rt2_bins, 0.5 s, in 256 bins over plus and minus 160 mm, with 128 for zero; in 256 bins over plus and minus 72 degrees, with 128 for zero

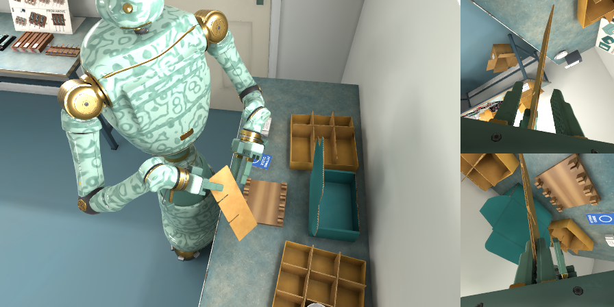R 417 -81 290, 39 66 -65, -85 -2 -53, 2. L 427 -7 265, 36 -75 -55, 85 2 53, 39. Base. Camera 832 -346 1123, -47 36 -81, 68 73 -6

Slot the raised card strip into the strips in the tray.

0 128 128 128 128 128 128 255 127 102 134 128 128 128 164 128 128 128
